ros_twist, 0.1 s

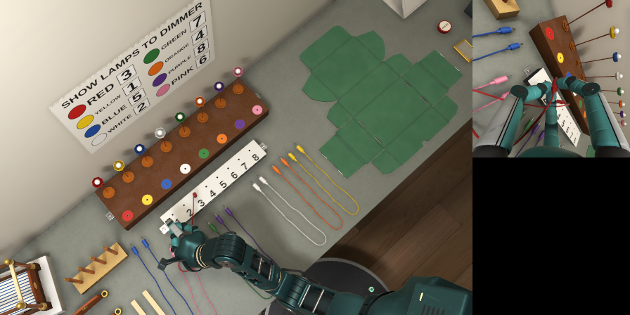R 596 -37 881, 72 -33 -61, -4 -90 44, 4, tips 0 -7 151, 16 9 152, -5 3 152. Base. Camera 352 89 2211, 13 -27 -96, -91 -41 0

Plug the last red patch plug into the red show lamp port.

twist: {linear: {x: 0.055, y: 0.013, z: 0.058}, angular: {x: -0.99, y: -0.20, z: 0.65}}
gripper: {position: 0.020}
thumb: {thumb_x: 0.000, thumb_y: 0.000, thumb_z: 0.000}
index: {index_x: 0.000, index_y: 0.000, index_z: 0.000}
middle: {middle_x: 0.000, middle_y: 0.000, middle_z: 0.000}
cmd_vel: {linear: {x: 0.000, y: 0.000}, angular: {z: 0.00}}
